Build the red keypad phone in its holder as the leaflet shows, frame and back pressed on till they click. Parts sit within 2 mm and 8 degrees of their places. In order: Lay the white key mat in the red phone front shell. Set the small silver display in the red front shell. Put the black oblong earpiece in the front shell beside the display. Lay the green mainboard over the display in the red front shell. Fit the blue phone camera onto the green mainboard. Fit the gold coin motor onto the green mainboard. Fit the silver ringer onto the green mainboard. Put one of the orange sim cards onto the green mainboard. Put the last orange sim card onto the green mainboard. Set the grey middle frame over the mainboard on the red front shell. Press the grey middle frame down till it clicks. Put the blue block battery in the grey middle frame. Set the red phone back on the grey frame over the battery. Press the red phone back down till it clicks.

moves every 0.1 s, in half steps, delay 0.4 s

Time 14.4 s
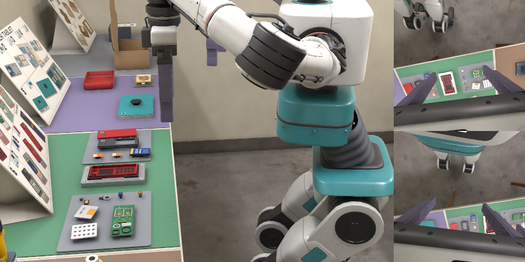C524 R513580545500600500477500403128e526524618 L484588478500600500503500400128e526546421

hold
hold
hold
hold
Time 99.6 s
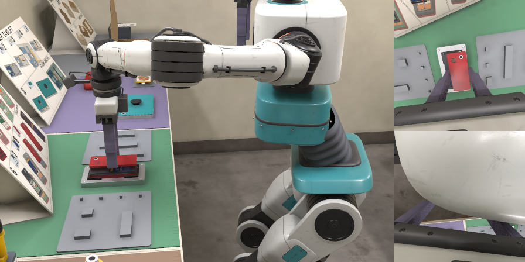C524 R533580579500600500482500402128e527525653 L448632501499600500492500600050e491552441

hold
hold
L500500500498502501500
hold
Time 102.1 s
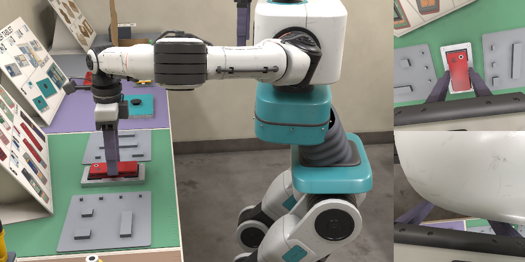C524 R533580579500600500482500402128e527524653 L448635499500600499493501600056e492553440

L500482500500500500473
L500486500
L499496498502498499500
L499502498
L500506500
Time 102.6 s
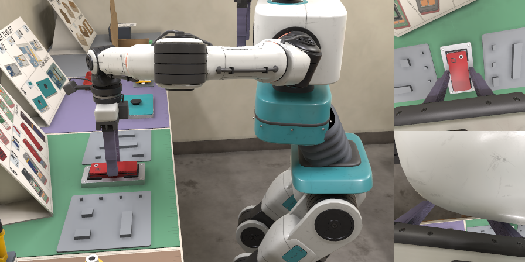C524 R533580579500600500482500402128e527524653 L448634499499600499493501600056e492553440

L500510500
L500512500
L500514500
L500520500
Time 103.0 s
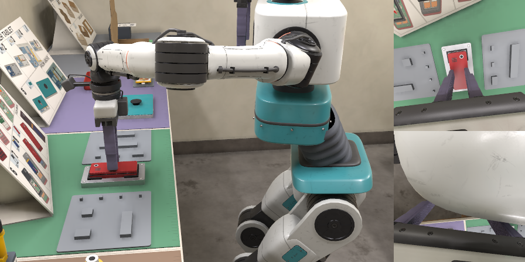C524 R533580579500600500482500402128e527524653 L448633498500600500492500600029e492552439

L500526500
L502532499
L502532499
hold
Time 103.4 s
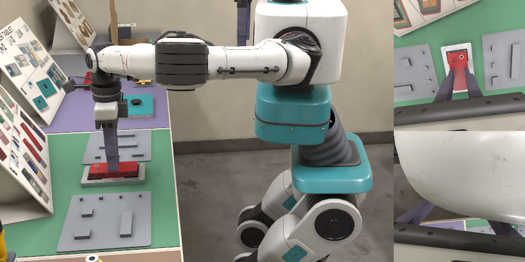C524 R534580579500600500482500402128e527524653 L448634499499600500492500600029e492553439

hold
L502524499
L502514499
L502500499
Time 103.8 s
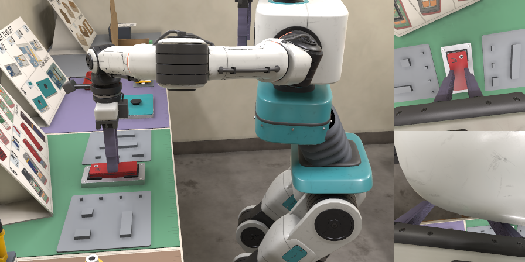C524 R534580580500600500482500402128e527524653 L448634499499600500492500600029e492553439

L502486499499500498540
L504470500500500500540
L510458502500500500540
L516444501500500500540e513474494
L519432502500500500540
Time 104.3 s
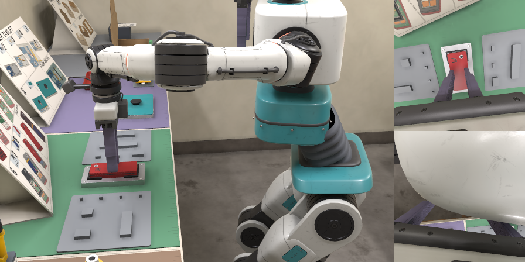C524 R533580580500600500482500402128e527525653 L448634499500600500492500600029e492553439

L523424502500500500540
L523426502500500500540
L517442503500500500540
L512460501499500498538
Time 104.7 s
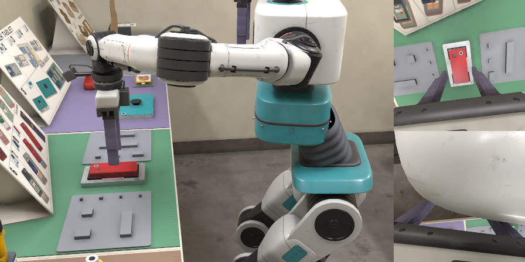C524 R533580579500600500482500402128e527524653 L450625499500600500492500600069e494550438

L507480501
hold
L500500500
hold
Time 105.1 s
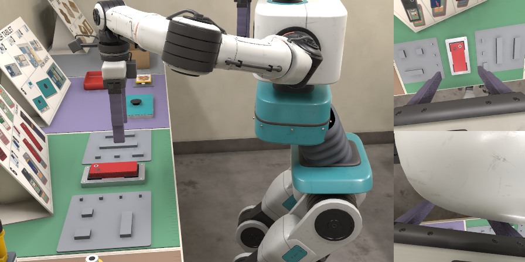C524 R533580579500600500482500402128e527524653 L455610499499600500492500600109e497545437

hold
hold
hold
hold
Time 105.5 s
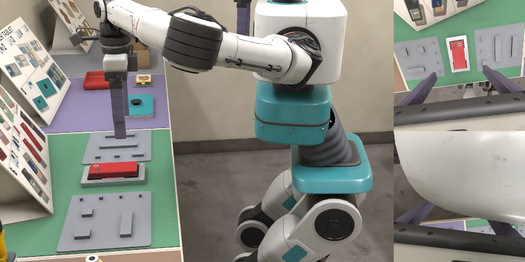C524 R533580579500600500482500402128e527524653 L456607499500600499492501600128e497544437

hold
hold
hold
hold
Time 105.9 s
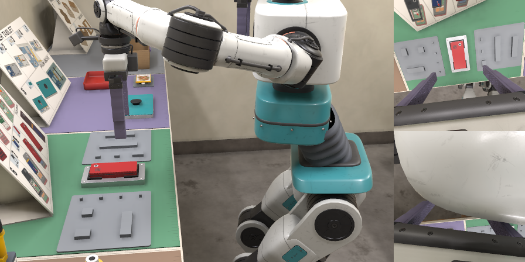C524 R533580579500600500482500402128e527524653 L456607499500600499492501600128e497544437

hold
hold
hold
hold
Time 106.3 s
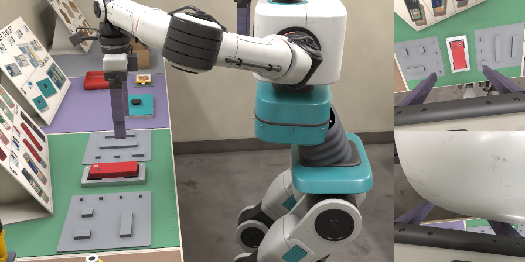C524 R533580579500600500482500402128e527524653 L456607499500600499492501600128e497544437

done
